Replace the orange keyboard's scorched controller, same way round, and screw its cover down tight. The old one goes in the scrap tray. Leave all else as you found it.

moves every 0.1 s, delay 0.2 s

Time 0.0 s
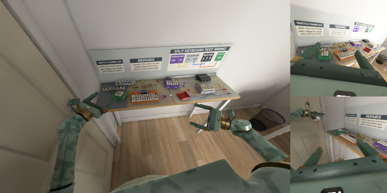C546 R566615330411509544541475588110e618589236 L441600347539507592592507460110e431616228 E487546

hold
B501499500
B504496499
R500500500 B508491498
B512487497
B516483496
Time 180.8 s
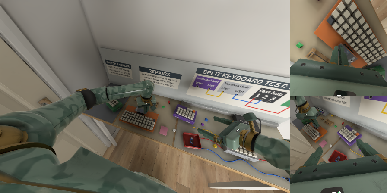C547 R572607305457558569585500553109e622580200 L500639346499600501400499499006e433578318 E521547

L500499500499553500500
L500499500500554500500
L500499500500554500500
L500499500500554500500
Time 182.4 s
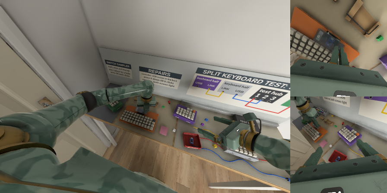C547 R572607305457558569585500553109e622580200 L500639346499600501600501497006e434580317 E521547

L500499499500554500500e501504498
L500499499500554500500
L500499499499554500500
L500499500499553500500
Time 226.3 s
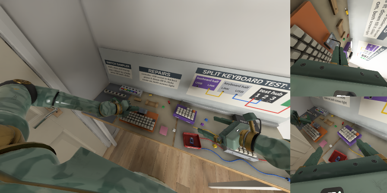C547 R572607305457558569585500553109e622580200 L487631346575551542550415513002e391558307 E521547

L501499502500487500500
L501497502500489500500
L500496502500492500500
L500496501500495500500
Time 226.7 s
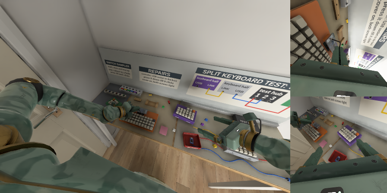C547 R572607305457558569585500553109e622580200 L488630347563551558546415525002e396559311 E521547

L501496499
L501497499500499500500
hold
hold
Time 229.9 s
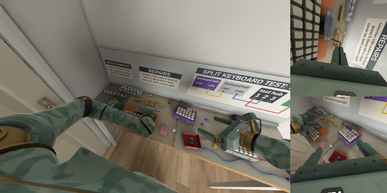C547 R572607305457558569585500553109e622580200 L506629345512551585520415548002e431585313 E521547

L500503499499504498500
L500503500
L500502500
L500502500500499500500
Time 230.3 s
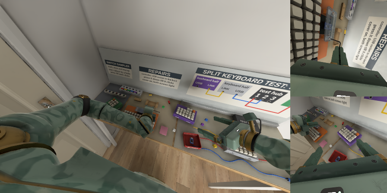C547 R572607305457558569585500553109e622580200 L506630345517551584520415548002e429583314 E521547

L501502501500496500500
L501501501500494500500
L500500500500499500500
L499500499500506499500
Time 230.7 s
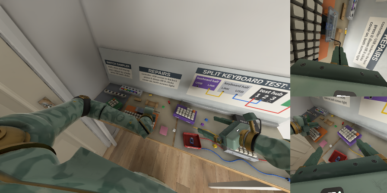C547 R572607305457558569585500553109e622580200 L506631345515551585519415548002e430585313 E521547

L499500497500508499500e490487507
L499500497499507500500
L500500499499501501500
L501500500500495501500
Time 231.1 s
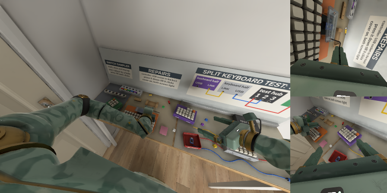C547 R572607305457558569585500553109e622580200 L506631345519551584520414547002e428583314 E521547

L501501500500495500500
L500501500
hold
hold
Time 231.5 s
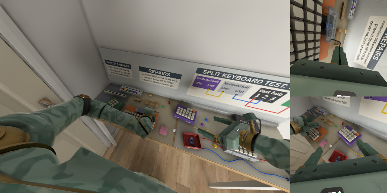C547 R572607305457558569585500553109e622580200 L506631345516551584520415548002e429584314 E521547

hold
L500501499499503500500
L499501498499507500500
L499501497499512499500
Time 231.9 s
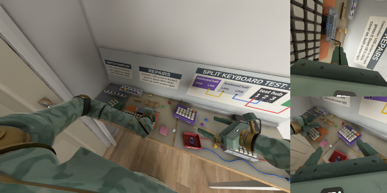C547 R572607305457558569585500553109e622580200 L506631345517551584521415548002e429583314 E521547

L499501497500516500500
L498501496499518500500
L498501496499518500500e482476508
L497502496499518501500e484476507
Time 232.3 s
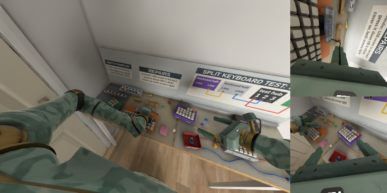C547 R572607305457558569585500553109e622580200 L506631344537551578531414542002e421575317 E521547

L497502496499518501500e484478504
L497502497499518501500
L497502497500518501500
L496501497500518501500
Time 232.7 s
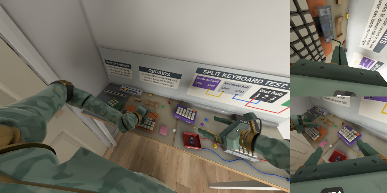C547 R572607305457558569585500553109e622580200 L505631342557551565541414532002e414565319 E521547

L496501497500517501500
L496502498500512502500
L497502499500507502500
hold
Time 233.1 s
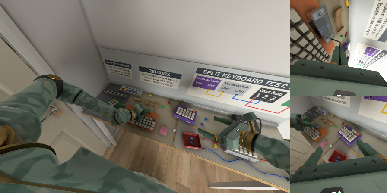C547 R572607305457558569585500553109e622580200 L504631341570551550547414521002e408559318 E521547

L498502500500500501500
L500501501500493501500
L501501502501486501500e513508504
L502500503500484501500
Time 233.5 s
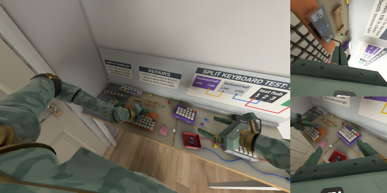C547 R572607305457558569585500553109e622580200 L504631341570551549547415522002e407559318 E521547

L501499503499486500500
L500497502500490500500
L500496501501493500500
L500495501501495500500
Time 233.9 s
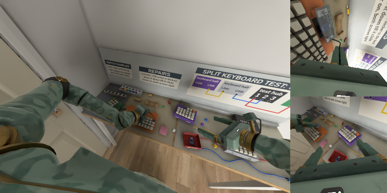C547 R572607305457558569585500553109e622580200 L505630342556552564542415532002e413564319 E521547

L501496500500497500500
hold
hold
L500499499
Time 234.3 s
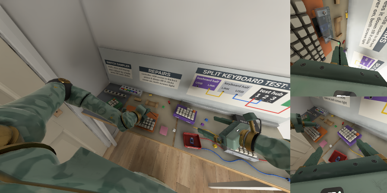C547 R572607305457558569585500553109e622580200 L505629342553552567540415534002e414565319 E521547

hold
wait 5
L500491500
L500484501499499498500
L501487503491492492500
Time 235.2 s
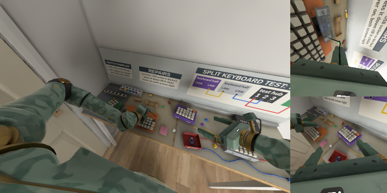C547 R572607305457558569585500553109e622580200 L505628342553552567540415534002e415565319 E521547

L502493506482484485500
L504499509478480480500e499504498
L504503509477478479500e501506498
L504503509476477479500e501509497
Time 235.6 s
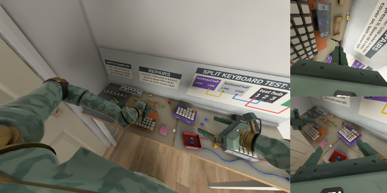C547 R572607305457558569585500553109e622580200 L506624345550556566513420558002e413565319 E521547

L503503509477476479500e501510496
L503503509477475480500e503509497
L504504509477474480500e504510497
L504504509478474480500e505511497
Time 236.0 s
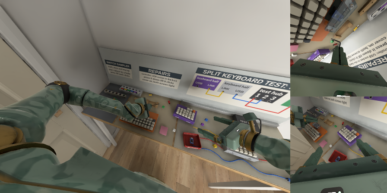C547 R572607305457558569585500553109e622580200 L507626349546563562464449578002e414569317 E521547

L504503509479473481500e506511497
L503503509479472481500e507511497
L503503508479472481500e507510497
L504503508480472482500e508511497
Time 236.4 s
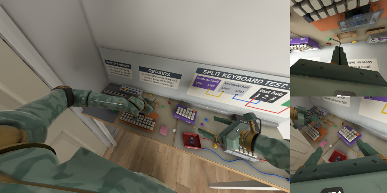C547 R572607305457558569585500553109e622580200 L509627353542570558424492564002e416574316 E521547

L503503509481471483500e510511497
L504503509481470483500e511511497
L504503509482469483500e511511497
L503503509482469484500e512511497
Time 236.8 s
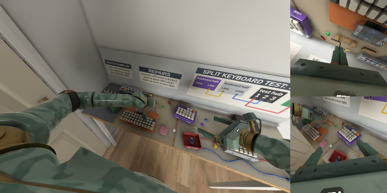C547 R572607305457558569585500553109e622580200 L510629357537575554408526528002e419577315 E521547

L503503509482468484500e513510497
L503503509483467484500e514510497
L504503509484467485500e515510497
L504503508484467485500e516509497
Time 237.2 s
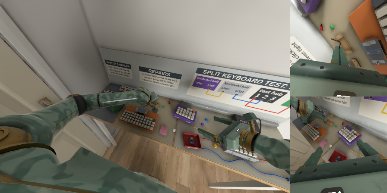C547 R572607305457558569585500553109e622580200 L512631362531581549421551466002e426583313 E521547

L504504508485468486500e516508497
L503509507488472489500
L502515505491477492500
L500523503495487495500
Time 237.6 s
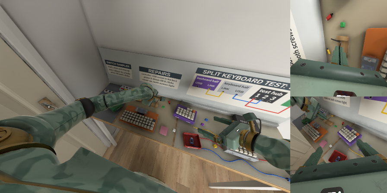C547 R572607305457558569585500553109e622580200 L514634365527586544459551425002e433587312 E521547

L500528501
L500523500
L500513499
L500507499500500500500
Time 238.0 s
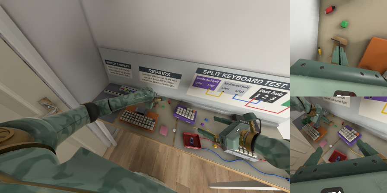C547 R572607305457558569585500553109e622580200 L514643366526587543470549418002e436590310 E521547

L499503500
hold
L499502500500500500511
hold
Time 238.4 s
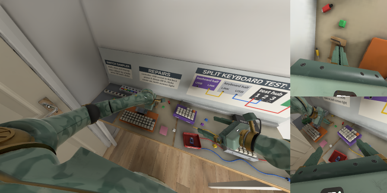C547 R572607305457558569585500553109e622580200 L514646366526586543470550418002e436592309 E521547

L499504498
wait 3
L498500496
L497494494
L496480493e496505495
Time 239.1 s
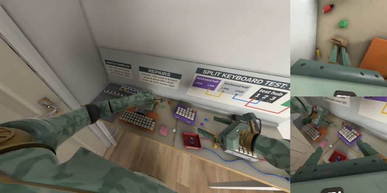C547 R572607305457558569585500553109e622580200 L514645367526586544471550419013e436592309 E521547

L496466494500500500540e498509491
L496459495501502501540e501509491
L495457497503504501540e499503497
L495463499508507502540e491497502
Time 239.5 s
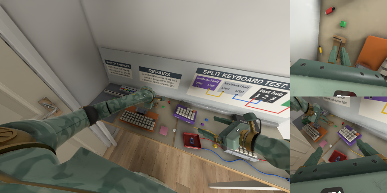C547 R572607305457558569585500553109e622580200 L513635364526586543470550419034e435595306 E521547

L494470500512510503540
L493473500514512504522
L493473500514512504500
L494474500514511505500
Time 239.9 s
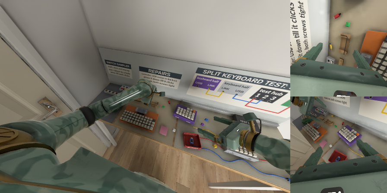C547 R572607305457558569585500553109e622580200 L510619363529581551459559431110e429593306 E521547

L494475500514511505500
L494476500514510505500
L494478500512508504500
L496484499509506503500
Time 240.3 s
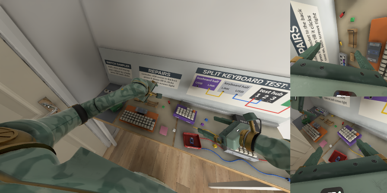C547 R572607305457558569585500553109e622580200 L508610363532572561445567450110e424590307 E521547

L498491499505504502500e494494503
L499496500502501501500e497495502
hold
L500500500500500500500
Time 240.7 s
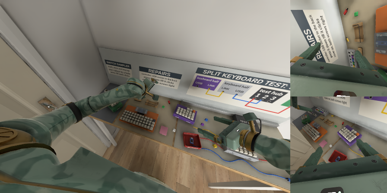C547 R572607305457558569585500553109e622580200 L506602363535565568437570466110e420587308 E521547

hold
hold
hold
hold
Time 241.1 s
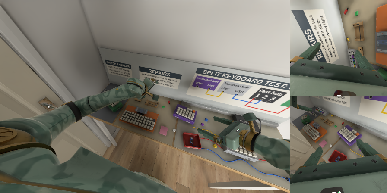C547 R572607305457558569585500553109e622580200 L506602363535565568437570466110e420587308 E521547

hold
hold
hold
hold
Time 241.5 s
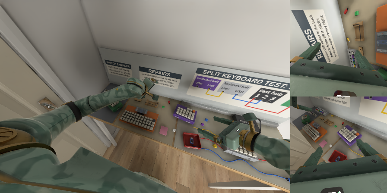C547 R572607305457558569585500553109e622580200 L506602363535565568437570466110e420587308 E521547

hold
hold
hold
hold
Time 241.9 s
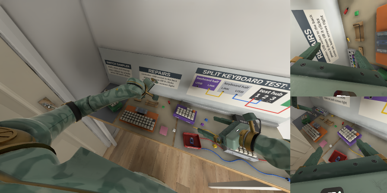C547 R572607305457558569585500553109e622580200 L506602363535565568437570466110e420587308 E521547

done
